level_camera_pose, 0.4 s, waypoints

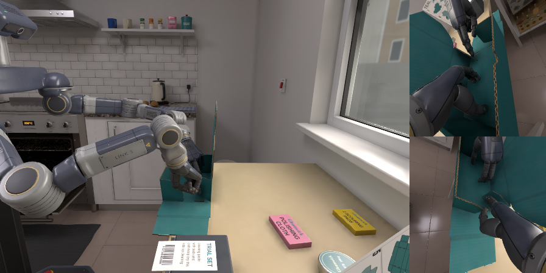R -72 373 644, -11 97 -19, 51 22 83, 44, tips 27 85 85, 27 144 97, 9 146 110, -10 37 59, -21 37 55. L -45 393 859, 16 98 6, -43 2 90, 66, tips 14 -7 124, 24 -87 125, 7 -89 125, -9 -40 64, -21 -39 58. Base. Camera 1231, 0 26 97, 100 -1 0
R482593411489597481551522583044t500500500i500500500m500500500r500500500l500500500 L489598465516598506457502590066t500500500i500500500m500500500r500500500l500500500 B500500500

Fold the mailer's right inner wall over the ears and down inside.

R477595395493599490555512583055t501494507i500499501m496508492r500499500l501500500 L489600465516598508457500590067t501501500i499499501m500501500r500500499l499500499
